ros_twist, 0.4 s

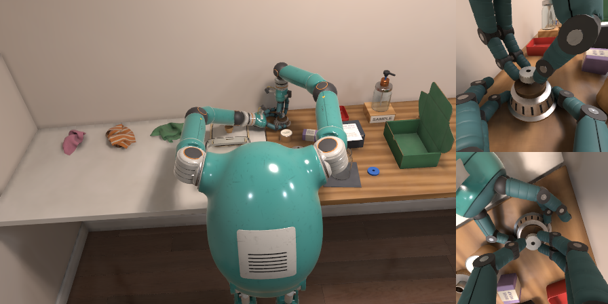R 647 -135 59, -1 -1 -100, 91 -41 0, 16, tips 0 -17 144, 12 16 146, -12 16 146. L 645 -130 19, 24 -92 -31, -97 -21 -14, 78, tips 0 41 146, 12 -69 147, -12 -40 146. Base. Camera -953 37 1216, 76 5 -65, 0 -100 -8

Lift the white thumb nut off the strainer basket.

right_twist: {linear: {x: -0.001, y: -0.004, z: 0.000}, angular: {x: 0.02, y: 0.02, z: 2.08}}
right_gripper: {position: 0.001}
right_thumb: {thumb_x: 0.000, thumb_y: 0.000, thumb_z: 0.000}
right_index: {index_x: 0.000, index_y: 0.000, index_z: 0.000}
right_middle: {middle_x: 0.000, middle_y: 0.000, middle_z: 0.000}
left_twist: {linear: {x: 0.000, y: 0.000, z: 0.000}, angular: {x: 0.00, y: 0.00, z: 0.00}}
left_gripper: {position: 0.063}
left_thumb: {thumb_x: 0.000, thumb_y: 0.000, thumb_z: 0.000}
left_index: {index_x: 0.000, index_y: 0.000, index_z: 0.000}
left_middle: {middle_x: 0.000, middle_y: 0.000, middle_z: 0.000}
cmd_vel: {linear: {x: 0.000, y: 0.000}, angular: {z: 0.000}}
